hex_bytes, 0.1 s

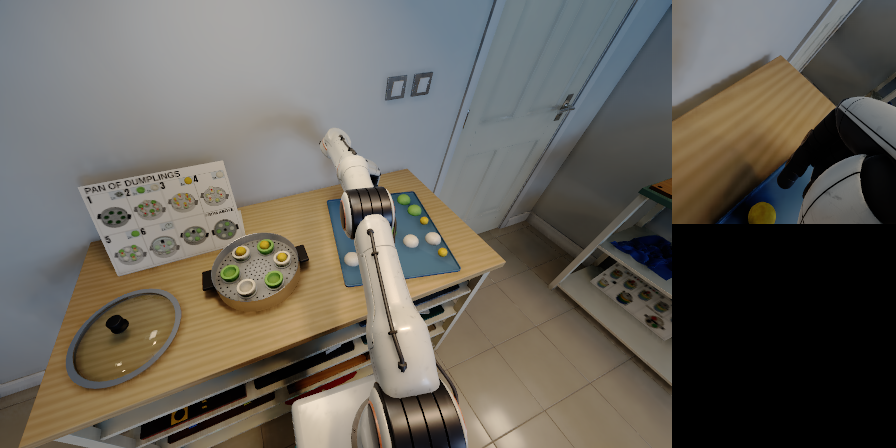R 101 683 900, 0 100 0, 85 0 53, 27, tips 21 33 177, 22 101 178, 9 62 106, -14 57 93, -30 55 84. Base. Camera 748, 0 70 72, 100 0 0

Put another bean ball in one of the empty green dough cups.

7EE802886800800800DAD7FF8278008017E9800800800800800800800800800800800800800
